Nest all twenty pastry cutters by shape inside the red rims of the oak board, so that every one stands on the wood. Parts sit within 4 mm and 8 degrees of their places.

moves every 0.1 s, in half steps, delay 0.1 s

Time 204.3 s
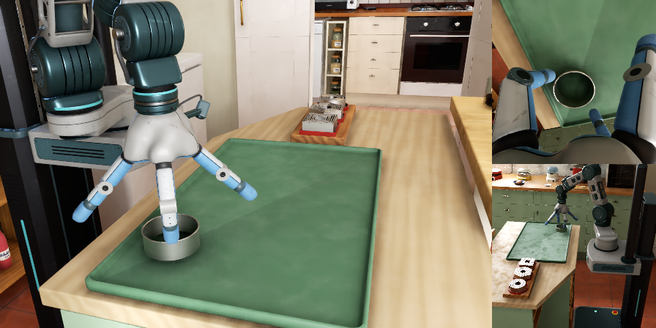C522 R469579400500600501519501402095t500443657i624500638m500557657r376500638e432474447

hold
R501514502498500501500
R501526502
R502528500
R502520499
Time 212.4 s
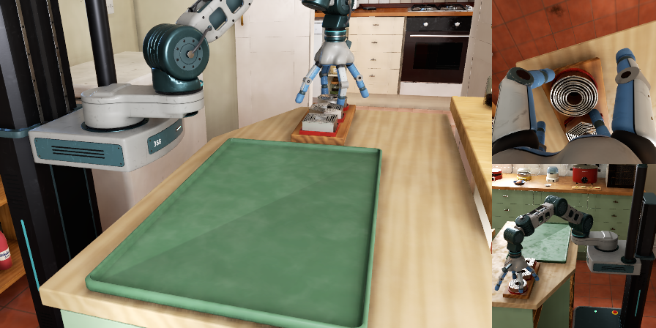C522 R563580574500600500519500402108t500436658i607500651m500563657r393500651e507496533

Ri512500491r489500492
Ri508500494r491500493
R500490500r494500495
R500472500i502500498r496500496
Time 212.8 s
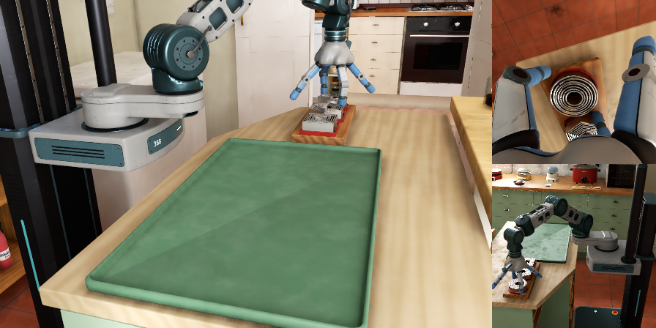C522 R563580574500600500519500402113t500434658i622500640m500566657r380500641e507496533

R493458496
R480454491i501500499
R455454480r499500500
R432456468
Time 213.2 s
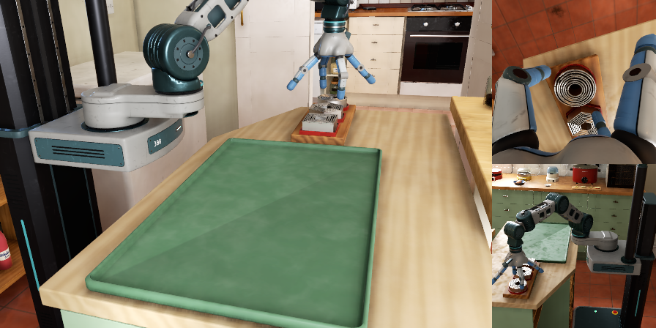C522 R560572572500600500519500402113t500434658i624500639m500566657r377500638e502490529

R409458458
R394464453
R387464449
R385458448
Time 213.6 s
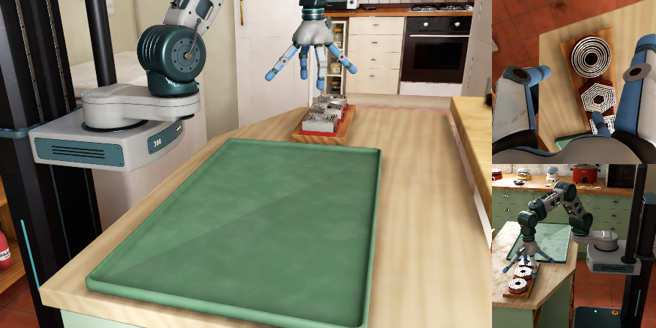C522 R541563564501600501519500402113t500434658i624500638m500566657r376500638e485477516

R393464452
R406482457
R426496467
R448500477
